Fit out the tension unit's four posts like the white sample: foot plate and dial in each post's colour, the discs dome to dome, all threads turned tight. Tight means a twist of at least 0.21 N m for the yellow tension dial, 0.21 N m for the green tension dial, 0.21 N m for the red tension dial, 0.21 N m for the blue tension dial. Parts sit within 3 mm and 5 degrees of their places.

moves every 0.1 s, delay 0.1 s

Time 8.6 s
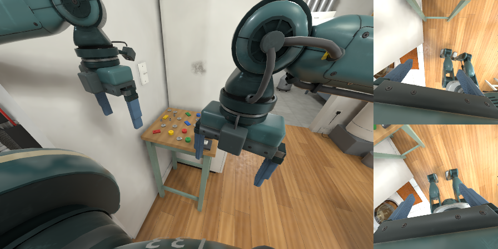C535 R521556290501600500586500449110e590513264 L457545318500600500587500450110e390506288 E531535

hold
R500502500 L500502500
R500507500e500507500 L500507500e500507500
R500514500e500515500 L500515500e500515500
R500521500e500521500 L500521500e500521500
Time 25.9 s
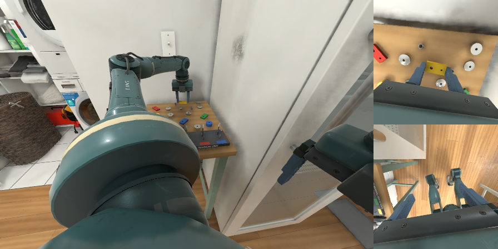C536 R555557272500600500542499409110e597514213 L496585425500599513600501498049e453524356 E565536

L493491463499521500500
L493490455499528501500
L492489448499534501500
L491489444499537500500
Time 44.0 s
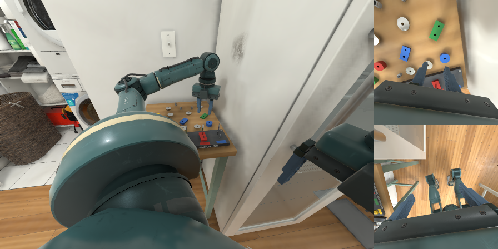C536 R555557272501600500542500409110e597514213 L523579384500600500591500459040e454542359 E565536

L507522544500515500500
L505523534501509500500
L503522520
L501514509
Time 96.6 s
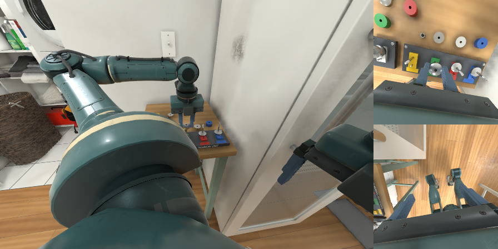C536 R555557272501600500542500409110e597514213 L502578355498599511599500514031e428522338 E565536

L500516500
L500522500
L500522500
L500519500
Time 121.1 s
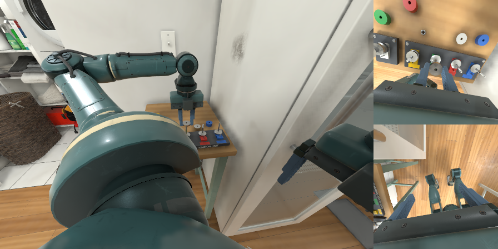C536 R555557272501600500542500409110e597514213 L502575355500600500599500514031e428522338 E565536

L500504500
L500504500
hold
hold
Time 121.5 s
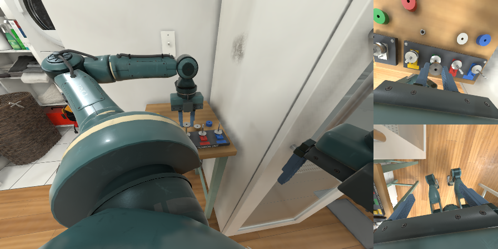C536 R555557272501600500542500409110e597514213 L502577355500600500599500514031e428522338 E565536

hold
L500506500
L500513500
L500517500
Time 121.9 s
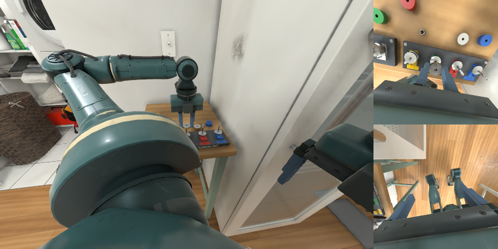C536 R555557272501600500542500409110e597514213 L502579355500600500599500514031e428522338 E565536

L500518500
L500520500
L500515500
hold
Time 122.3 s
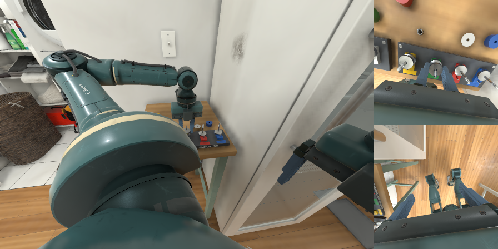C536 R555557272501600500542499409110e597514212 L502586354500600500599500514031e429522338 E565536

L500501500
hold
hold
L500499500500500500512
hold
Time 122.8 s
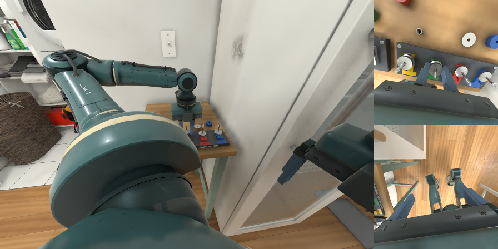C536 R555557272501600500542500409110e597514213 L502586355500600500599500514031e429521338 E565536

hold
hold
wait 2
L500492500
L500482500
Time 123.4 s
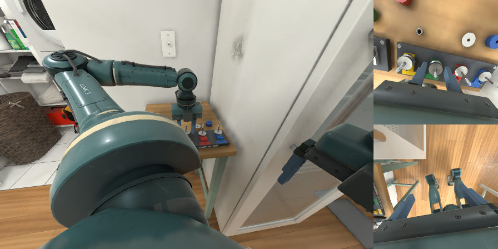C536 R555557272501600500542500409110e597514213 L502586355500600500599500514043e429521338 E565536

L501473501e500503501
L503471504500500500503e501505504
L508480513
L514493523
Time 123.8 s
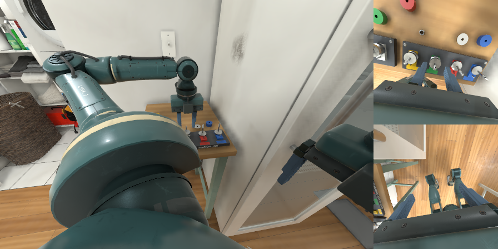C536 R555557272501600500542500409110e597514213 L502577355500600500599500514043e429523339 E565536

L519508531
L522518535
L521525534
L519528530
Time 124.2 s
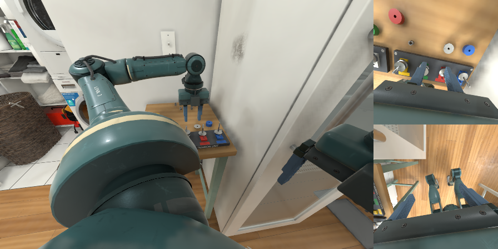C536 R555557272501600500542500409110e597514213 L509578367500600500599500514046e437527347 E565536

L513526521
L507521511
L502512504
hold
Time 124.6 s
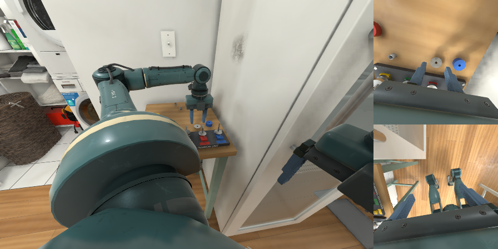C536 R555557272501600500542500409110e597514213 L515588376499600500599501514046e444533353 E565536

hold
hold
hold
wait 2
L500507500
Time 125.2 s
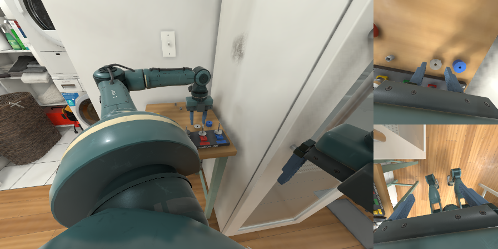C536 R555557272501600500542500409110e597514213 L515589376500600500599500514046e444533353 E565536

L500513500
L500515500
L500513500
L500509500
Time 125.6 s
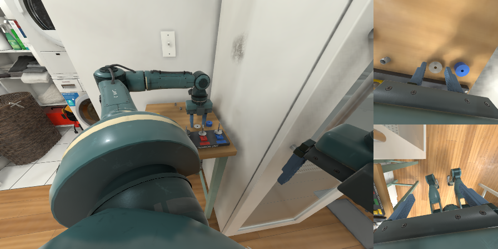C536 R555557272501600500542500409110e597514213 L515594376500600500599500514046e444533353 E565536

hold
hold
L499500500500500500492
hold
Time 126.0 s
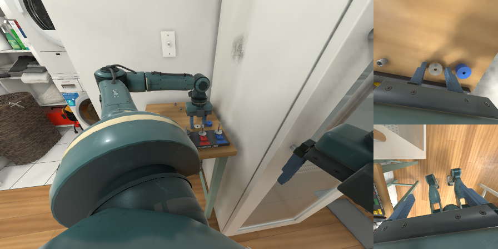C536 R555557272501600500542500409110e597514213 L515596376500600500599500514045e444533353 E565536

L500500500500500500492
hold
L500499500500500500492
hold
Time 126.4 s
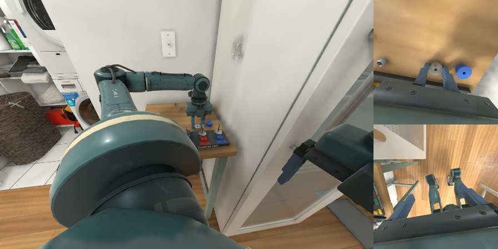C536 R555557272501600500542500409110e597514213 L515596376500600500599500514033e444533353 E565536

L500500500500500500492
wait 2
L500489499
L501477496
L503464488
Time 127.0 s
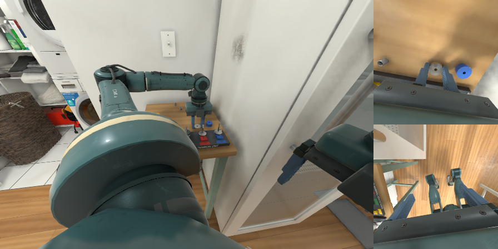C536 R555557272501600500542499409110e597514213 L515594376500600500599500514032e444532353 E565536

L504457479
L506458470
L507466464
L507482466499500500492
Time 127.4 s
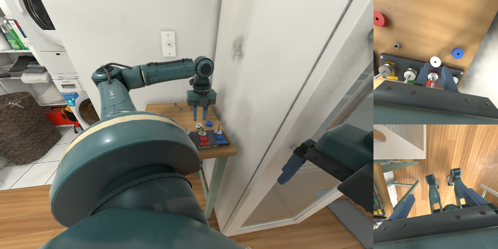C536 R555557272501600500542499409110e597514213 L517578368500600501599500514026e444533353 E565536

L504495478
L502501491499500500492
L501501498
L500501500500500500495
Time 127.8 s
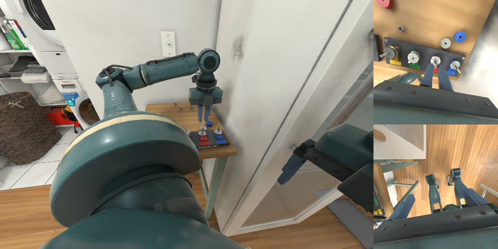C536 R555557272501600500542499409110e597514213 L519573359500600500599500514012e445534354 E565536

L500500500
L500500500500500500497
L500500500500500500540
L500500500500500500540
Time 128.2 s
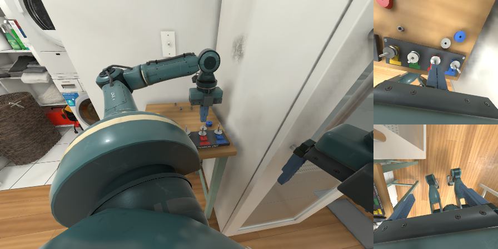C536 R555557272501600500542500409110e597514213 L519573359500600500599500514000e445534354 E565536

L500500500500500500540
L500500500500500500540
L500500500500500500538
hold
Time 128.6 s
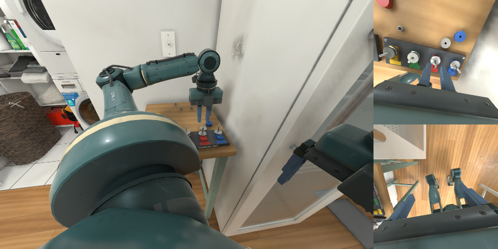C536 R555557272501600500542500409110e597514213 L519573359500600500599500514027e445534354 E565536

hold
hold
hold
hold
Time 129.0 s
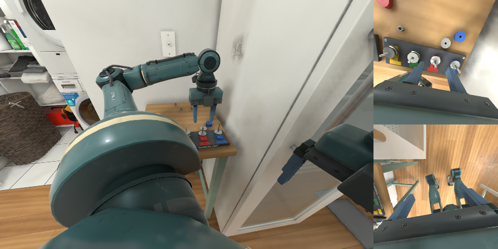C536 R555557272501600500542500409110e597514213 L519573359500600500599500514056e445534354 E565536

L500498502
L501497506
L503502512500501500500
L505510516500502500492
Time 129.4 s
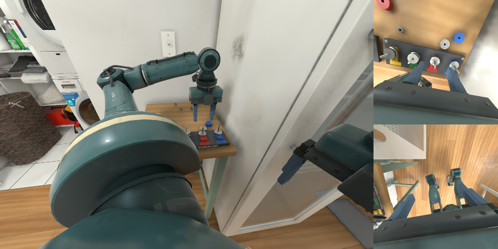C536 R555557272501600500542500409110e597514213 L519573360500600500599500514056e446534354 E565536

L505514516500506500500
L504514515500511500493
L503513513500514500500
L503514512500514500500
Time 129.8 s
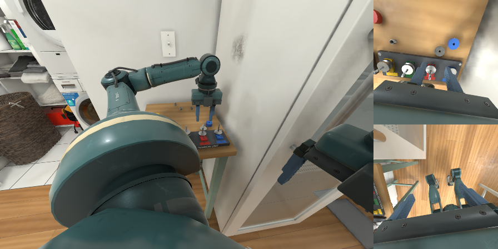C536 R555557272501600500542500409110e597514213 L521578367500600500600500503045e447536355 E565536

L503516512500512500500
L503519512501508500500
L502520509
L501519505
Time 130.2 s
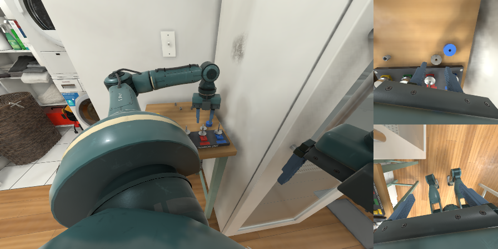C536 R555557272501600500542500409110e597514213 L522585372500600500599500488045e449537356 E565536

L501512502
L501504501500500500500
L500500500
hold
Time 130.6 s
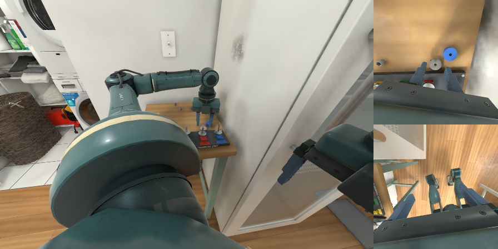C536 R555557272501600500542500409110e597514213 L522589373500600500599500488045e449537356 E565536

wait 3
L500506500
L500512500
L499515500
L499514500
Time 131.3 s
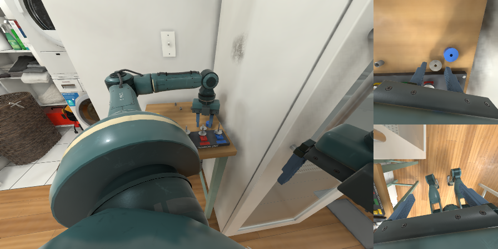C536 R555557272501600500542500409110e597514213 L522592372500600500599500488045e449537356 E565536

L500508500
hold
L500500500
L500500500500500500492
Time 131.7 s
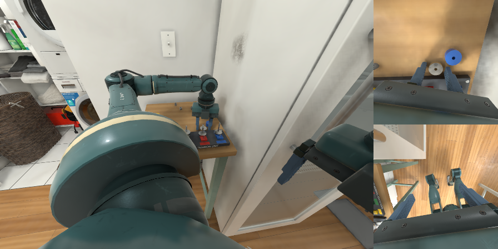C536 R555557272501600500542500409110e597514213 L522595372500600500599500488045e449537356 E565536

hold
L500500500500500500492
hold
L500500500500500500492
